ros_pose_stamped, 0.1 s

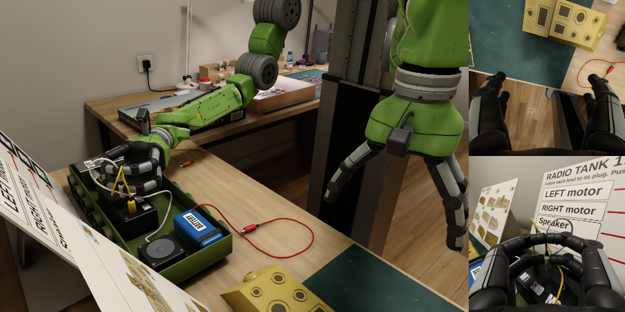R 628 49 123, 72 69 -1, 69 -72 0, 0, tips 19 -6 130, 18 5 130, -18 10 128, -18 -11 129. L 364 382 168, 0 0 -100, 31 -95 0, 126, tips 18 74 147, 18 -74 147, -18 -74 147, -18 74 147. Base. Camera 721 554 420, -49 -74 -46, -83 55 0
right_pose: {position: {x: 0.6280, y: 0.0492, z: 0.1234}, orientation: {x: -0.658, y: -0.266, z: -0.654, w: 0.263}}
right_gripper: {position: 0.0000}
right_thumb: {thumb_x: 0.0185, thumb_y: -0.0059, thumb_z: 0.1295}
right_index: {index_x: 0.0184, index_y: 0.0047, index_z: 0.1296}
right_middle: {middle_x: -0.0184, middle_y: 0.0102, middle_z: 0.1283}
right_ring: {ring_x: -0.0184, ring_y: -0.0106, ring_z: 0.1285}
left_pose: {position: {x: 0.3644, y: 0.3824, z: 0.1679}, orientation: {x: -0.988, y: -0.156, z: 0.001, w: 0.001}}
left_gripper: {position: 0.1261}
left_thumb: {thumb_x: 0.0184, thumb_y: 0.0740, thumb_z: 0.1466}
left_index: {index_x: 0.0184, index_y: -0.0741, index_z: 0.1465}
left_middle: {middle_x: -0.0184, middle_y: -0.0741, middle_z: 0.1465}
left_ring: {ring_x: -0.0184, ring_y: 0.0741, ring_z: 0.1465}
base: {forward: 0.0000, left: 0.0000, turn_left: 0.000}

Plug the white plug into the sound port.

right_pose: {position: {x: 0.6270, y: 0.0491, z: 0.1215}, orientation: {x: -0.658, y: -0.267, z: -0.653, w: 0.263}}
right_thumb: {thumb_x: 0.0185, thumb_y: 0.0132, thumb_z: 0.1130}
right_index: {index_x: 0.0184, index_y: -0.0252, index_z: 0.1025}
right_middle: {middle_x: -0.0184, middle_y: -0.0186, middle_z: 0.1062}
right_ring: {ring_x: -0.0184, ring_y: 0.0182, ring_z: 0.1058}
left_pose: {position: {x: 0.3647, y: 0.3823, z: 0.1678}, orientation: {x: -0.988, y: -0.156, z: 0.001, w: 0.001}}
base: {forward: 0.0001, left: 0.0001, turn_left: 0.000}
